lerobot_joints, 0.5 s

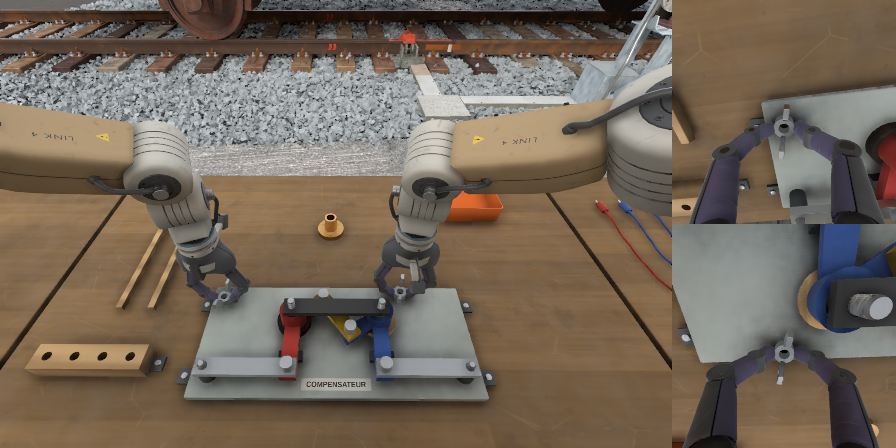R joints 100 2 -124 75 -60 17 80, 440 -121 16, 0 0 -100, 9 100 0, 18, tips 0 -17 145, 0 17 146. L joints 103 18 -125 89 -59 12 -115, 427 211 17, 0 0 -100, -9 -100 0, 18, tips 0 18 145, 0 -17 146. Torso joints 516. Base. Head 0 45. Camera 103 1 534, 70 0 -71, 0 -100 0
{"right_j1.pos": 100.4, "right_j2.pos": 1.7, "right_j3.pos": -123.8, "right_j4.pos": 74.7, "right_j5.pos": -59.8, "right_j6.pos": 17.3, "right_j7.pos": 79.8, "right_grip.pos": 14, "right_thumb_x.pos": 0.0, "right_thumb_y.pos": -17.3, "right_thumb_z.pos": 145.1, "right_index_x.pos": 0.0, "right_index_y.pos": 17.3, "right_index_z.pos": 145.9, "left_j1.pos": 102.9, "left_j2.pos": 18.1, "left_j3.pos": -125.3, "left_j4.pos": 88.8, "left_j5.pos": -58.5, "left_j6.pos": 11.5, "left_j7.pos": -114.6, "left_grip.pos": 14, "left_thumb_x.pos": 0.0, "left_thumb_y.pos": 17.9, "left_thumb_z.pos": 145.4, "left_index_x.pos": 0.0, "left_index_y.pos": -16.8, "left_index_z.pos": 145.9, "t1.pos": 516.2, "forward.pos": 0.0, "left.pos": 0.0, "turn_left.pos": 0.0, "pan.pos": 0.1, "tilt.pos": 44.9}

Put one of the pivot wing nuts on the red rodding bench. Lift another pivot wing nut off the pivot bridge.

{"right_j1.pos": 104.3, "right_j2.pos": 1.2, "right_j3.pos": -122.7, "right_j4.pos": 78.7, "right_j5.pos": -60.3, "right_j6.pos": 17.9, "right_j7.pos": 75.2, "right_grip.pos": 37, "right_thumb_x.pos": 0.0, "right_thumb_y.pos": -31.5, "right_thumb_z.pos": 146.1, "right_index_x.pos": 0.0, "right_index_y.pos": 31.4, "right_index_z.pos": 146.0, "left_j1.pos": 105.3, "left_j2.pos": 18.6, "left_j3.pos": -123.9, "left_j4.pos": 91.2, "left_j5.pos": -60.3, "left_j6.pos": 12.6, "left_j7.pos": -112.6, "left_grip.pos": 32, "left_thumb_x.pos": 0.0, "left_thumb_y.pos": 28.4, "left_thumb_z.pos": 145.5, "left_index_x.pos": 0.0, "left_index_y.pos": -28.9, "left_index_z.pos": 146.1, "t1.pos": 516.3, "forward.pos": 0.1, "left.pos": 0.0, "turn_left.pos": 0.0, "pan.pos": 0.1, "tilt.pos": 44.9}
